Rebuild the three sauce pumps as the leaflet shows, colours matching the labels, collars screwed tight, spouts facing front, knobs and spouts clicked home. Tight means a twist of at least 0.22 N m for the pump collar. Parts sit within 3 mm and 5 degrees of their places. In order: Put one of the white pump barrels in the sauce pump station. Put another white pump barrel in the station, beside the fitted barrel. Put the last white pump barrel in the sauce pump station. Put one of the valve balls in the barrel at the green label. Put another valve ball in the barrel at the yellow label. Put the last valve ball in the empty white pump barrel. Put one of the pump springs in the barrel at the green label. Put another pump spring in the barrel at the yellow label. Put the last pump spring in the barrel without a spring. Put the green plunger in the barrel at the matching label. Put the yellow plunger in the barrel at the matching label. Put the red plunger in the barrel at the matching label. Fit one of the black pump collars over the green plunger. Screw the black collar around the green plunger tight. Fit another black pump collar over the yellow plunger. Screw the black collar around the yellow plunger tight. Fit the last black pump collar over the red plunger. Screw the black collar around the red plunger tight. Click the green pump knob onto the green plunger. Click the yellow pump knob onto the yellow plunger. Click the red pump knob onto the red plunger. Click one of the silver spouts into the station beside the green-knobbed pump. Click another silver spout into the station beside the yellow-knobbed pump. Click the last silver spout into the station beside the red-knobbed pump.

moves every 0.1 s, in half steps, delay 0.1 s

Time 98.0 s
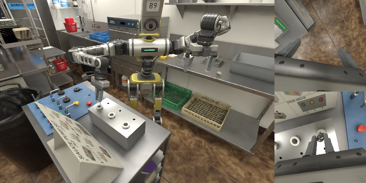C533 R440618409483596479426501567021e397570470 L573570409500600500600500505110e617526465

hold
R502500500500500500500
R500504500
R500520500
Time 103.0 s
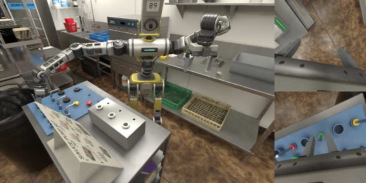C533 R332642430473594479438499579018e389570496 L573570409500600500600500505110e617526465

hold
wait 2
R500488500
R502466500
R517448493
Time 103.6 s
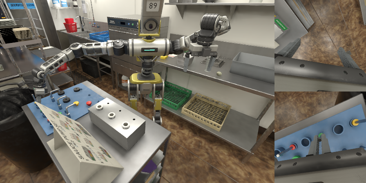C533 R332640430473594479438499579009e389570496 L573570409500600500600500505110e617526465

R544444484
R569448474
R586454467
R593460464
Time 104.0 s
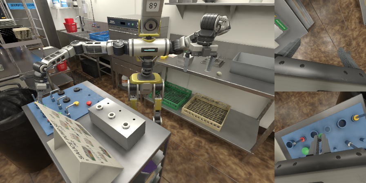C533 R342629426472594479438499579009e389567501 L573570409500600500600500505110e617526465

R595462464
R595462464
R597462463
R597466463
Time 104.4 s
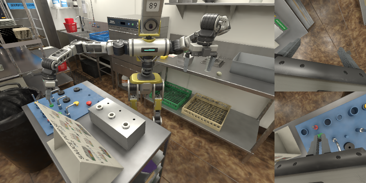C533 R363620418472594479438499579009e389566501 L573570409500600500600500505110e617526465

R599470463
R599476463
R601484463
R603490460
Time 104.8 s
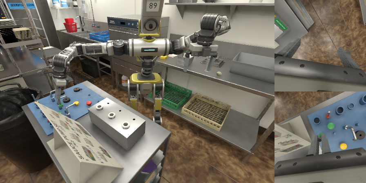C533 R384614410472594479438499579009e389568494 L573570409500600500600500505110e617526465

R603492460e515512433
R603494460e521508430
R601492463
R603494462
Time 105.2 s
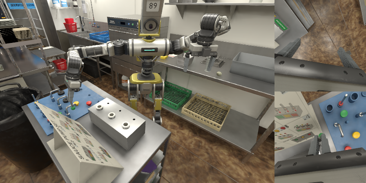C533 R406613402472594479438499579009e392571481 L573570409500600500600500505110e617526465

R603494462
R603494462
R603494462
R603494460
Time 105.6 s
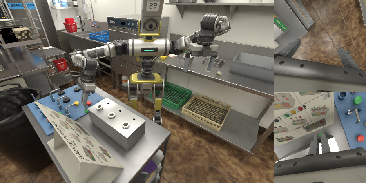C533 R428611394472594479438499579009e400573465 L573570409500600500600500505110e617526465

R601494461
R601494463e568492432
R603494462e572476435
R603494462e577476440
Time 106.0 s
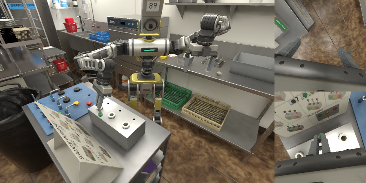C533 R450610386472594480438499579009e414574449 L573570409500600500600500505110e617526465

R603494462e580470446
R599496463e583478453
R593498464500500500500e588488457
R580506470e576496469
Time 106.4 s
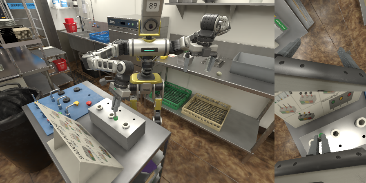C533 R472609378472594480438499579009e431568437 L573570409500600500600500505110e617527465

R556514480
R531516489
hold
R502502500
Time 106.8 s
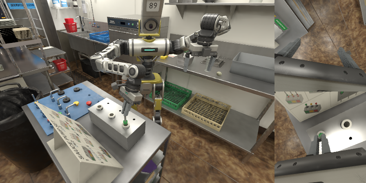C533 R482612374472594480438499579009e444568433 L573570409500600500600500505110e617526465

hold
hold
R498504500
R498508500
R498514500
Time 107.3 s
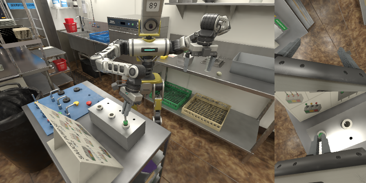C533 R482612374472594480438499579009e444568433 L573570409500600500600500505110e617526465

R500520500
R500528500
R500530500
R500526500
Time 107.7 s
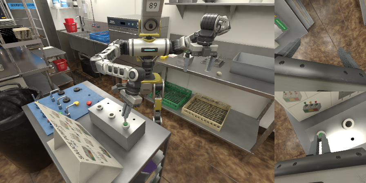C533 R482616374472594480438499579009e444570433 L573570409500600500600500505110e617526465

R500522500
R500512500
R500504500
hold
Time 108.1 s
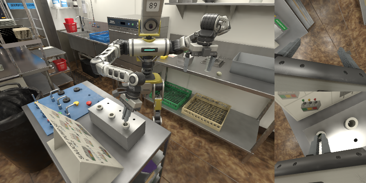C533 R482621374472594480438499579009e443573433 L573570409500600500600500505110e617526465

hold
R500500500500500500523
hold
hold
hold
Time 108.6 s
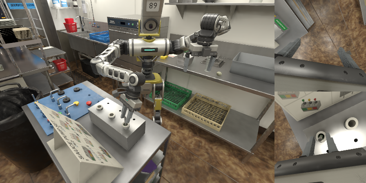C533 R482621374472594480438499579032e443573433 L573570409500600500600500505110e617526465

R500486500
R500460500
R491434506
R472418513
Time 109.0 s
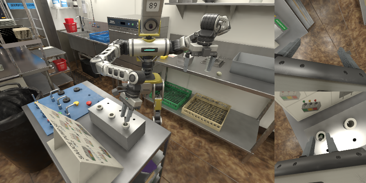C533 R482617374472594480438499579032e443571433 L573570409500600500600500505110e617526465

R445430523498502502500e446454519
R417466536497504505500e422468531
R402496543497504505500
R396512546497502505500
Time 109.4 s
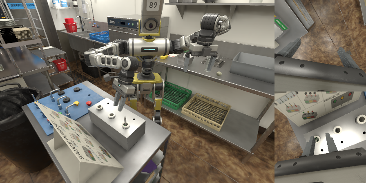C533 R471604379470593478439499579032e433563437 L573570409500600500600500505110e617526465

R398514544497502505500
R398518546499504504500
R398516546499504504500
R398516546497504505500
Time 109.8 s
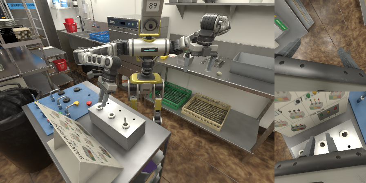C533 R449607388467592477441500581032e414565449 L573570409500600500600500505110e617526465

R398516546497504505500
R398516544497502507500
R398516544497502507500
R398516546497504505500
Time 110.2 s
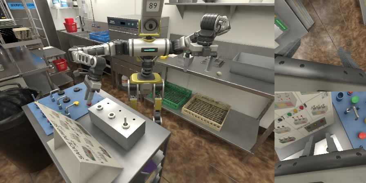C533 R427610398464590475443500582032e400567466 L573570409500600500600500505110e617526465

R398516546497504505500
R398516546497502505500
R398516546497502505500
R398516546497504505500
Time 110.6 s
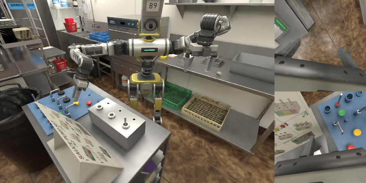C533 R405614408460588473444500583032e391568485 L573570409500600500600500505110e617526465

R398514546497504507500
R396514546499504506500
R398516546499502504500
R398516546497502505500
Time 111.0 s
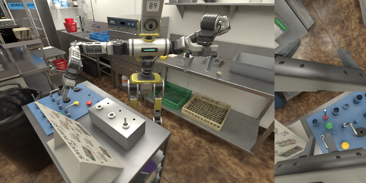C533 R383617417456586473447499585032e389567502 L573570409500600500600500505110e617526465

R398516546497504505500e501498557
R398516546497504507500e504500548
R398516544497502507500e505498542
R398514546497502505500e506496535
